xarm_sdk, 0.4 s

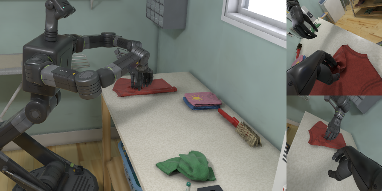R 505 -44 973, 0 0 -100, 13 99 0, 37, tips 15 21 125, 21 73 125, 4 73 125, -13 73 122, -28 76 110. L 440 163 894, 0 0 -100, -25 97 0, 28, tips 15 -25 124, 21 -68 125, 4 -68 125, -12 -69 122, -28 -71 109. Base. Camera 677 -1661 1638, -9 91 -40, 99 11 3
right.set_servo_cartesian([505.3, -44.1, 973.2, -180.0, -0.2, 172.8])
right.set_gripper_position(330)
right.move_thumb(14.7, 20.6, 124.8)
right.move_index(21.0, 73.0, 125.5)
right.move_middle(4.2, 72.8, 125.1)
right.move_ring(-12.8, 73.0, 121.7)
right.move_little(-27.8, 75.5, 109.6)
left.set_servo_cartesian([439.9, 162.5, 894.0, -179.8, 0.0, -165.3])
left.set_gripper_position(248)
left.move_thumb(15.2, -25.2, 124.2)
left.move_index(20.6, -68.1, 125.0)
left.move_middle(3.9, -68.5, 125.3)
left.move_ring(-12.4, -69.0, 121.9)
left.move_little(-27.6, -70.8, 109.1)
base.move(0.0, 0.0, 0.0)

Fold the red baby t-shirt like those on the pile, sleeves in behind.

right.set_servo_cartesian([505.1, -44.3, 973.2, -180.0, -0.2, 172.8])
right.set_gripper_position(327)
right.move_thumb(14.6, 20.6, 124.9)
right.move_index(21.0, 73.7, 125.4)
right.move_middle(4.2, 72.6, 125.1)
right.move_little(-27.7, 75.7, 109.6)
left.set_servo_cartesian([438.8, 163.7, 885.8, -180.1, 0.4, -165.3])
left.set_gripper_position(229)
left.move_thumb(15.2, -27.6, 124.3)
left.move_index(20.6, -66.2, 125.0)
left.move_middle(3.9, -66.0, 125.3)
left.move_ring(-12.5, -66.0, 121.9)
left.move_little(-27.6, -68.4, 109.1)
base.move(-0.1, -0.1, 0.0)
